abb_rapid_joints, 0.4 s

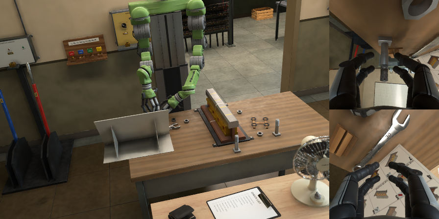R joints 8 -20 69 63 43 -120 -11, 532 -248 159, 26 0 -97, 68 71 18, 19, tips 18 -18 147, 18 18 147, -18 18 146, -18 -18 146. L joints -26 -14 52 45 81 -88 -152, 386 -175 69, -17 -80 -57, 98 -21 0, 45, tips 18 31 147, 18 -31 147, -18 -31 147, -18 31 147. Torso joints 777. Base. Camera 2231 -338 1099, -87 9 -48, 17 98 -12
T_ROB_R: MoveAbsJ [7.5,-20.1,69.1,63.2,43.1,-120.2,-11.4], vmax, fine, tool0;
T_ROB_R: g_MoveTo 19.5;
T_ROB_R: Set_thumb [18.5,-17.8,146.8];
T_ROB_R: Set_index [18.4,17.7,146.7];
T_ROB_R: Set_middle [-18.4,18.1,146.4];
T_ROB_R: Set_ring [-18.4,-17.7,146.2];
T_ROB_L: MoveAbsJ [-26.2,-14.5,51.9,45.3,81.4,-88.3,-151.9], vmax, fine, tool0;
T_ROB_L: g_MoveTo 45.2;
T_ROB_L: Set_thumb [18.5,30.5,147.0];
T_ROB_L: Set_index [18.4,-30.7,146.9];
T_ROB_L: Set_middle [-18.4,-31.1,146.5];
T_ROB_L: Set_ring [-18.4,30.7,146.7];
Set_torso [776.8];
Set_base [0.0,0.0,0.0];

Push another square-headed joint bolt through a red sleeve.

T_ROB_R: MoveAbsJ [7.5,-20.1,69.0,63.1,43.1,-120.2,-11.5], vmax, fine, tool0;
T_ROB_R: g_MoveTo 19.2;
T_ROB_R: Set_thumb [18.5,-17.9,146.7];
T_ROB_R: Set_index [18.4,17.8,146.7];
T_ROB_R: Set_ring [-18.4,-17.0,146.0];
T_ROB_L: MoveAbsJ [-26.2,-10.7,47.2,42.6,81.5,-86.3,-156.7], vmax, fine, tool0;
T_ROB_L: g_MoveTo 45.7;
T_ROB_L: Set_thumb [18.5,30.8,147.1];
T_ROB_L: Set_index [18.4,-30.7,147.0];
T_ROB_L: Set_middle [-18.4,-30.9,146.7];
T_ROB_L: Set_ring [-18.4,31.3,146.9];
Set_base [0.0,0.1,0.0];
